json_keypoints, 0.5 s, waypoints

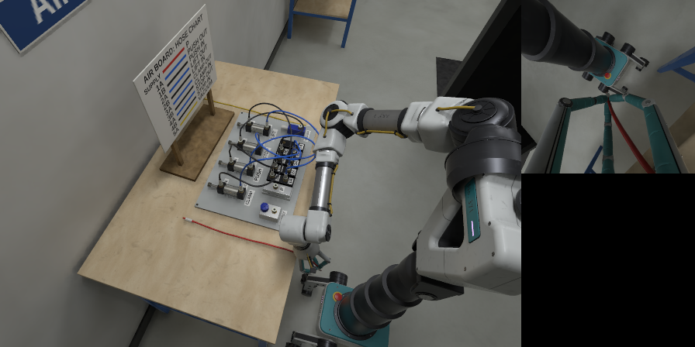R 241 -36 772, -37 -3 -93, 93 2 -37, 4, tips 0 -7 200, 8 5 200, -8 4 200. Base. Camera 330 331 1841, 18 -53 -83, -95 -31 -1
{"arm": {"points": [285.1, -32.1, 883.5, 229.5, -36.0, 776.6, 251.9, -35.4, 767.6], "thumb": [0.0, -7.3, 199.6], "index": [8.1, 4.6, 199.9], "middle": [-7.6, 4.2, 200.0]}, "base": [0.0, 0.0, 0.000]}

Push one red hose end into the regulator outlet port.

{"arm": {"points": [281.0, -32.7, 951.2, 242.3, -37.0, 837.3, 261.6, -34.8, 832.4], "thumb": [0.0, 0.2, 197.1], "index": [-2.9, -1.4, 196.0], "middle": [2.9, -1.8, 196.0]}, "base": [0.1, 0.0, 0.000]}
